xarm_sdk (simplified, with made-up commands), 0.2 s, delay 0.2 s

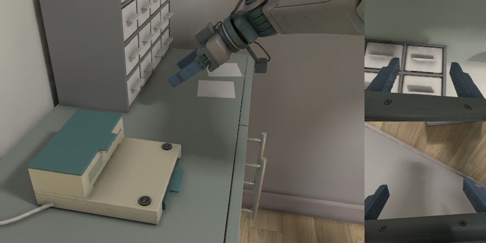R 359 -240 941, 0 0 -100, 0 100 0, 110. L 439 682 883, 41 65 -64, -84 54 0, 74. Camera -208 929 1190, 79 -31 -53, -36 -93 1
right.set_servo_cartesian([358.5, -239.9, 941.5, -179.9, -0.1, -180.0])
right.set_gripper_position(850)
left.set_servo_cartesian([438.5, 682.0, 883.3, 179.9, 49.9, -122.5])
left.set_gripper_position(575)

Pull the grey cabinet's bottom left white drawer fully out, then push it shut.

right.set_servo_cartesian([359.4, -239.2, 941.4, -179.9, -0.1, -180.0])
left.set_servo_cartesian([434.4, 674.7, 891.5, 179.9, 49.8, -122.5])
